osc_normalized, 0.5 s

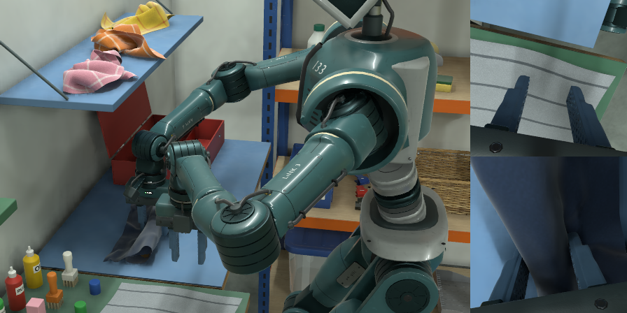R 478 38 16, 0 0 -100, 100 1 0, 39. L 343 241 92, 1 0 -100, -100 0 -1, 41. Base. Camera 58 1268 799, 17 -89 -42, -98 -19 0

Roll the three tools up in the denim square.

[-0.011, -0.002, 0.038, 0.000, 0.000, 0.000, 0.40, 0.000, 0.000, 0.000, 0.000, 0.000, 0.000, 0.26, 0.000, 0.000, 0.000]
